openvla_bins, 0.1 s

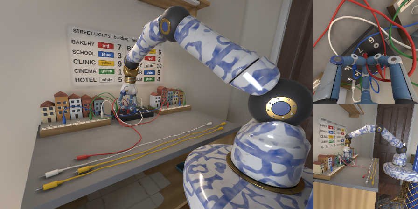R -156 24 786, -13 93 33, -79 -30 54, 2, tips 0 -8 132, 8 5 132, -8 5 132. Base. Camera 279, 4 -97 -25

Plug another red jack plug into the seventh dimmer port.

128 127 128 128 128 128 42 128 124 130 132 131 129 124 130 129 128 128 128
